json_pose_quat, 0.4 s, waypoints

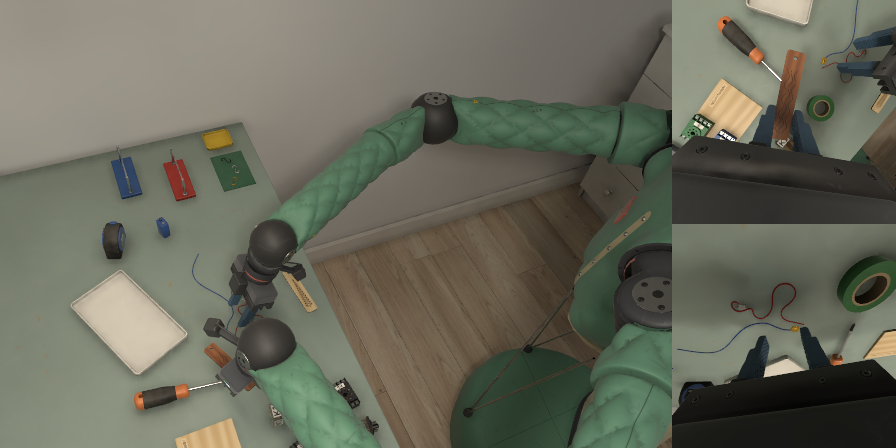R 787 441 851, 22 29 -93, -80 60 0, 45. L 690 588 931, 33 -10 -94, -26 -97 1, 24. Camera 390 992 1988, 22 -59 -78, -89 -44 8
{"right": {"position": [0.787, 0.441, 0.851], "rotation": [0.166, -0.440, 0.879, 0.084], "gripper": 0.045}, "left": {"position": [0.690, 0.588, 0.931], "rotation": [0.027, 0.976, -0.129, 0.172], "gripper": 0.024}}

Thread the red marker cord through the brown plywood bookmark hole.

{"right": {"position": [0.787, 0.443, 0.846], "rotation": [0.177, -0.456, 0.867, 0.092]}, "left": {"position": [0.689, 0.588, 0.931], "gripper": 0.018}}
